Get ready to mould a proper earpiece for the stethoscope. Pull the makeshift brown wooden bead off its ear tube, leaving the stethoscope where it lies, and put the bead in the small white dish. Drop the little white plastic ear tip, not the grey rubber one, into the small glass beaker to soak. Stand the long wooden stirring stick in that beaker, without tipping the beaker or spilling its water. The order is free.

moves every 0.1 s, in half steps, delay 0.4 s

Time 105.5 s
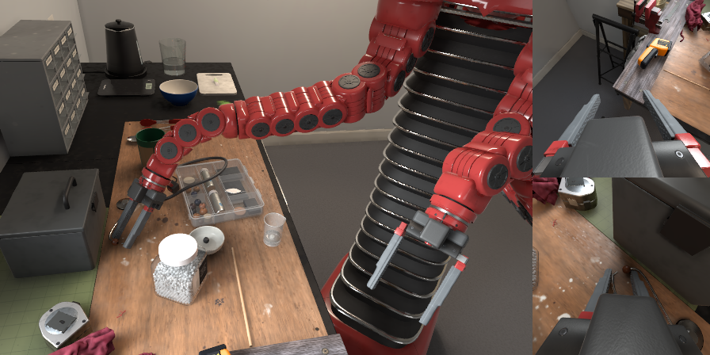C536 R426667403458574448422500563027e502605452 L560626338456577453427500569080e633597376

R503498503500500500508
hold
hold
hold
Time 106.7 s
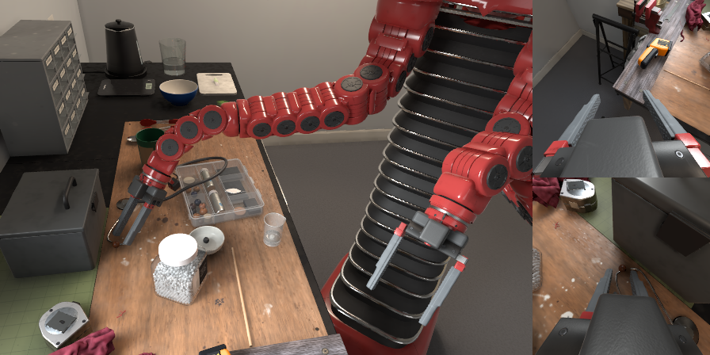C536 R426665404457574448423500563032e504604452 L560627337456577453427500569080e633597376

R504494499500544506500
R506500500501544504500
R509500494499542504496
R507498493499542504500
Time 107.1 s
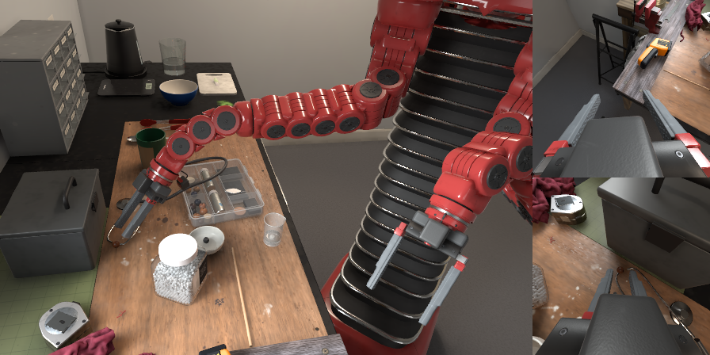C536 R427660405446572457438499578029e512601446 L560627338456577453427500569080e633597376

R504494493499542504500
R503494494500542506500
R503498497500544506500
R506502494499544507500
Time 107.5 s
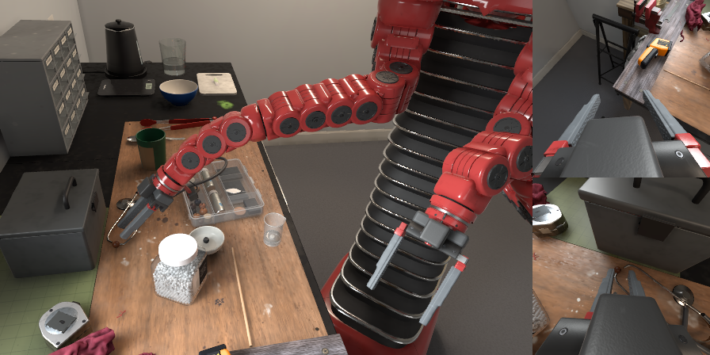C536 R427661405435571473460499592025e517592435 L560627337456577453427500569080e633597376

R504502499497542506497
R501498501497528506500
R503496503499514501497
R501494501
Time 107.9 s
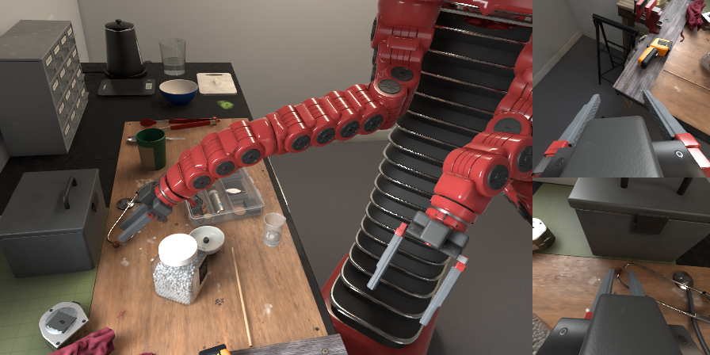C536 R428660404429569489484499599025e522601429 L560627337456577453427500569080e633597376

hold
R501496501
hold
hold
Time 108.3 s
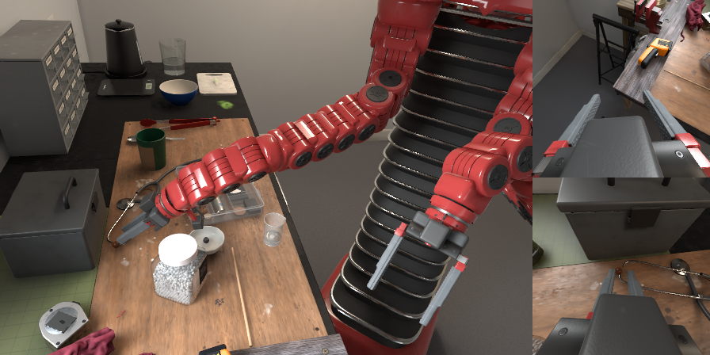C536 R428661403426567503503500600022e522607425 L560627337456577453427500569080e633597376

hold
R490514499499500501500
R477530494
R475536494
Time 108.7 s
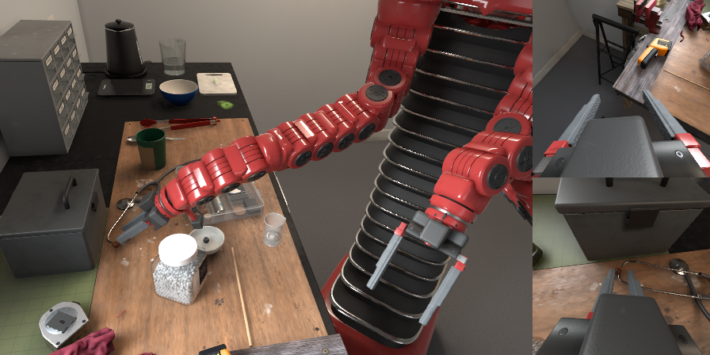C536 R428661403426567503504500600022e522606425 L560627338456577453427500569080e633597376

R480526497
R492514500 L503498503
L503496503
R501496501
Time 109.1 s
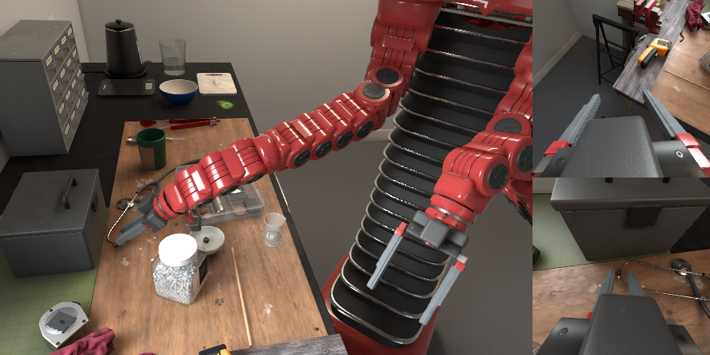C536 R427662403426567503504500600022e520606425 L560626338456577453427500569080e633597376

hold
R504496501500498500495
hold
R506496503500500500495
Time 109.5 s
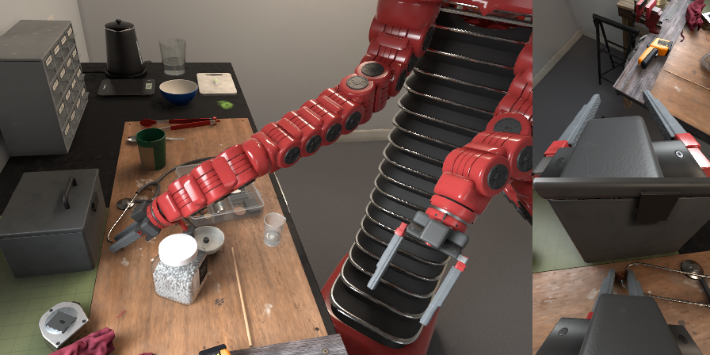C536 R423667402426567503504500600022e515606425 L560627337456577453427500569080e633597376

R504496501
R503496503499500501496
L501498501
R504496504500500500497
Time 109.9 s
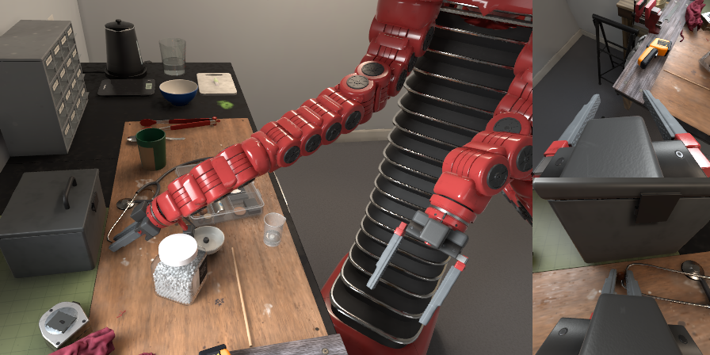C536 R423667402426567502503500600017e515606425 L560626338456577453427500569080e633597376

L501498501
R504496501500500500497
R504496501500500500497
R504496501500500500497
